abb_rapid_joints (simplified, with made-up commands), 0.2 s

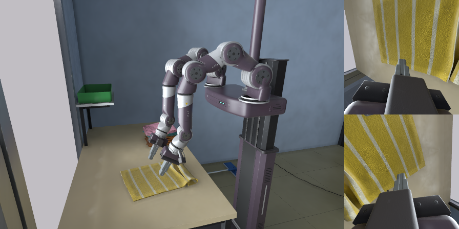R joints -20 64 34 78 3 -25 -71, 496 -38 80, 47 15 -87, 88 -7 46, 0. L joints -10 55 50 75 0 -28 -85, 471 119 79, 47 -8 -88, -88 6 -47, 0. Torso joints 906. Base. Camera 665 966 639, -26 -92 -30, -96 28 0
T_ROB_R: MoveAbsJ [-19.8,63.9,33.6,78.3,2.9,-25.2,-71.4], v10, fine, tool0;
T_ROB_R: g_MoveTo 0.0;
T_ROB_L: MoveAbsJ [-9.7,54.6,50.2,75.3,0.1,-28.5,-85.3], v10, fine, tool0;
T_ROB_L: g_MoveTo 0.0;
Set_torso [905.6];
Set_base [0.0,0.0,0.0];

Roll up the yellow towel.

T_ROB_R: MoveAbsJ [-19.9,62.7,34.4,78.4,3.0,-24.9,-71.4], v100, fine, tool0;
T_ROB_L: MoveAbsJ [-9.8,53.3,51.0,75.4,0.2,-28.2,-85.2], v100, fine, tool0;
Set_torso [887.4];
Set_base [0.0,-0.1,0.0];
